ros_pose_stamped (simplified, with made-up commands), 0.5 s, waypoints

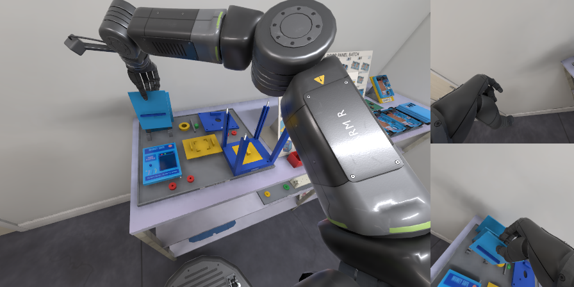R 659 28 215, 3 0 -100, 100 -2 3, 0, tips 16 40 124, 21 54 125, 4 53 125, -13 52 121, -27 51 109. L 500 347 273, 24 9 -97, -91 -33 -26, 40, tips 15 -9 125, 15 -85 125, 6 -44 74, -10 -40 66, -21 -39 59. Base. Head -20 38. Camera 152 -27 471, 63 -27 -72, -34 -94 6
right_pose: {position: {x: 0.6591, y: 0.0277, z: 0.2154}, orientation: {x: 0.713, y: 0.701, z: 0.012, w: 0.012}}
right_gripper: {position: 0.0000}
right_thumb: {thumb_x: 0.0156, thumb_y: 0.0396, thumb_z: 0.1240}
right_index: {index_x: 0.0211, index_y: 0.0541, index_z: 0.1253}
right_middle: {middle_x: 0.0038, middle_y: 0.0533, middle_z: 0.1247}
right_ring: {ring_x: -0.0125, ring_y: 0.0517, ring_z: 0.1214}
right_little: {little_x: -0.0269, little_y: 0.0511, little_z: 0.1086}
left_pose: {position: {x: 0.5000, y: 0.3473, z: 0.2733}, orientation: {x: -0.811, y: 0.570, z: -0.076, w: 0.107}}
left_gripper: {position: 0.0405}
left_thumb: {thumb_x: 0.0151, thumb_y: -0.0087, thumb_z: 0.1245}
left_index: {index_x: 0.0151, index_y: -0.0847, index_z: 0.1254}
left_middle: {middle_x: 0.0065, middle_y: -0.0438, middle_z: 0.0737}
left_ring: {ring_x: -0.0099, ring_y: -0.0400, ring_z: 0.0662}
left_little: {little_x: -0.0211, little_y: -0.0390, little_z: 0.0595}
base: {forward: 0.0000, left: 0.0000, turn_left: 0.000}
head: {pan: -0.351, tilt: 0.663}

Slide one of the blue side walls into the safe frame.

right_pose: {position: {x: 0.6327, y: -0.0195, z: 0.2816}, orientation: {x: 0.645, y: 0.762, z: -0.053, w: -0.012}}
right_thumb: {thumb_x: 0.0163, thumb_y: 0.0549, thumb_z: 0.1180}
right_index: {index_x: 0.0202, index_y: 0.0441, index_z: 0.1213}
right_middle: {middle_x: 0.0042, middle_y: 0.0498, middle_z: 0.1227}
right_ring: {ring_x: -0.0124, ring_y: 0.0500, ring_z: 0.1209}
right_little: {little_x: -0.0270, little_y: 0.0516, little_z: 0.1086}
left_pose: {position: {x: 0.4997, y: 0.3469, z: 0.2735}, orientation: {x: -0.811, y: 0.570, z: -0.076, w: 0.107}}
left_gripper: {position: 0.0404}
left_thumb: {thumb_x: 0.0151, thumb_y: -0.0090, thumb_z: 0.1245}
left_index: {index_x: 0.0151, index_y: -0.0840, index_z: 0.1254}
left_middle: {middle_x: 0.0065, middle_y: -0.0438, middle_z: 0.0738}
left_ring: {ring_x: -0.0100, ring_y: -0.0400, ring_z: 0.0657}
left_little: {little_x: -0.0209, little_y: -0.0389, little_z: 0.0595}
base: {forward: 0.0000, left: 0.0001, turn_left: 0.000}
